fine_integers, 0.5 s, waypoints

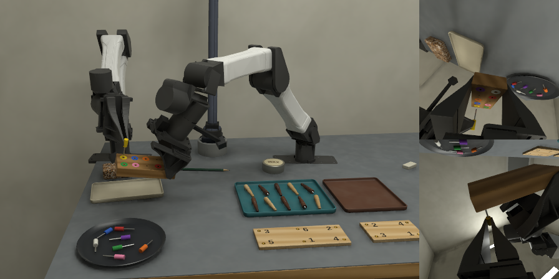R 417 -191 181, 84 54 -4, -54 84 -12, 9. L 393 -91 107, -5 -59 -81, 93 27 -26, 60. Camera 1370 57 517, -94 -5 -33, -5 100 -1
41748,-19102,18117,-5464,15265,3421,852,39319,-9103,10658,15555,22398,-7758,5971

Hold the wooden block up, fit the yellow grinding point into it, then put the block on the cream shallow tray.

41565,-19202,17741,-5464,15265,3421,0,39321,-9110,10666,15555,22395,-7758,4970
